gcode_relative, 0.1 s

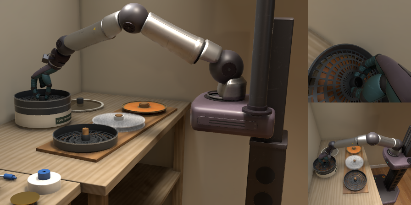R 788 -5 971, 0 -2 -100, 100 -4 0, 22, tips 16 26 125, 24 62 125, 6 63 126, -10 43 56, -22 41 51. Base. Camera -122 1390 1344, 29 -93 -24, -95 -31 2

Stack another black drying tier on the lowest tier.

G91 G1 X-0.3 Y0.0 Z1.6 A0.0 B0.0 C0.0 S21.1
M100 (thumb) -0.5 -7.1 1.5
M100 (index) 0.5 3.6 0.6
M100 (middle) 0.3 4.1 1.1
